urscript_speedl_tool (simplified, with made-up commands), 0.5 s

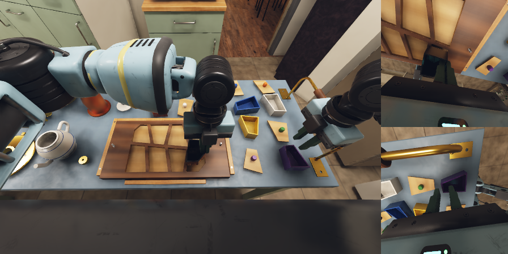R 321 382 185, -1 100 -2, 13 -2 -99, 22. L 40 384 165, 0 98 -19, 100 1 4, 2. Base. Head 0 58. Camera 1199, 0 85 52, 100 0 0

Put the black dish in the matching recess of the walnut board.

right: speedl(in_tool([-0.009, -0.002, 0.024, 0.01, 0.01, 0.04]), a=5)
right: rq_move(204)
left: speedl(in_tool([-0.011, 0.005, 0.020, -0.01, -0.01, 0.05]), a=5)
left: rq_move(255)
set_base([0.000, 0.000, 0.000])
set_head([0.00, 0.00])
